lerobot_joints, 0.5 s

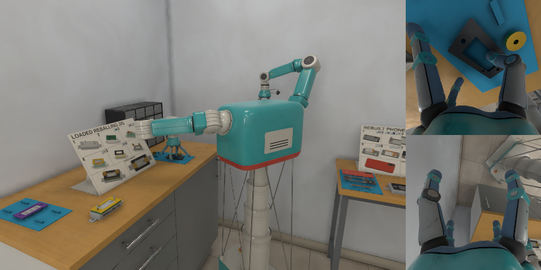R joints 0 146 12 119 -35 71 116, 318 -344 263, 0 0 -100, 0 100 0, 126, tips 0 -73 123, 72 0 123, 0 72 123, -72 0 123. L joints 54 73 -58 119 -98 86 11, 387 318 23, -1 1 -100, 69 -73 -1, 63, tips 0 38 123, 92 0 112, 0 -38 123, -96 0 109. Torso joints 468. Base. Camera -908 914 536, 82 -51 -26, -53 -85 -2
{"right_j1.pos": -0.2, "right_j2.pos": 146.3, "right_j3.pos": 11.6, "right_j4.pos": 118.7, "right_j5.pos": -35.3, "right_j6.pos": 71.4, "right_j7.pos": 115.9, "right_grip.pos": 100, "right_thumb_x.pos": 0.0, "right_thumb_y.pos": -72.6, "right_thumb_z.pos": 123.2, "right_index_x.pos": 72.4, "right_index_y.pos": 0.0, "right_index_z.pos": 123.3, "right_middle_x.pos": 0.0, "right_middle_y.pos": 72.4, "right_middle_z.pos": 123.3, "right_ring_x.pos": -72.4, "right_ring_y.pos": 0.0, "right_ring_z.pos": 123.3, "left_j1.pos": 54.3, "left_j2.pos": 72.7, "left_j3.pos": -57.8, "left_j4.pos": 119.5, "left_j5.pos": -97.7, "left_j6.pos": 86.2, "left_j7.pos": 10.8, "left_grip.pos": 50, "left_thumb_x.pos": 0.0, "left_thumb_y.pos": 38.4, "left_thumb_z.pos": 123.3, "left_index_x.pos": 92.5, "left_index_y.pos": 0.0, "left_index_z.pos": 111.8, "left_middle_x.pos": 0.0, "left_middle_y.pos": -38.1, "left_middle_z.pos": 123.4, "left_ring_x.pos": -95.8, "left_ring_y.pos": 0.0, "left_ring_z.pos": 108.7, "t1.pos": 468.2, "forward.pos": 0.0, "left.pos": 0.0, "turn_left.pos": 0.0}

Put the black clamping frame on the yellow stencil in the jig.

{"right_j1.pos": -0.2, "right_j2.pos": 146.3, "right_j3.pos": 11.6, "right_j4.pos": 118.7, "right_j5.pos": -35.3, "right_j6.pos": 71.4, "right_j7.pos": 115.9, "right_grip.pos": 100, "right_thumb_x.pos": 0.0, "right_thumb_y.pos": -72.5, "right_thumb_z.pos": 123.2, "right_index_x.pos": 72.3, "right_index_y.pos": 0.0, "right_index_z.pos": 123.3, "right_middle_x.pos": 0.0, "right_middle_y.pos": 72.3, "right_middle_z.pos": 123.3, "right_ring_x.pos": -72.3, "right_ring_y.pos": 0.0, "right_ring_z.pos": 123.3, "left_j1.pos": 56.9, "left_j2.pos": 71.2, "left_j3.pos": -57.2, "left_j4.pos": 117.2, "left_j5.pos": -96.1, "left_j6.pos": 88.4, "left_j7.pos": 10.8, "left_grip.pos": 50, "left_thumb_x.pos": 0.0, "left_thumb_y.pos": 37.7, "left_thumb_z.pos": 123.1, "left_index_x.pos": 95.2, "left_index_y.pos": 0.0, "left_index_z.pos": 109.3, "left_middle_x.pos": 0.0, "left_middle_y.pos": -38.2, "left_middle_z.pos": 123.4, "left_ring_x.pos": -95.5, "left_ring_y.pos": 0.0, "left_ring_z.pos": 109.1, "t1.pos": 468.1, "forward.pos": 0.0, "left.pos": 0.0, "turn_left.pos": 0.0}
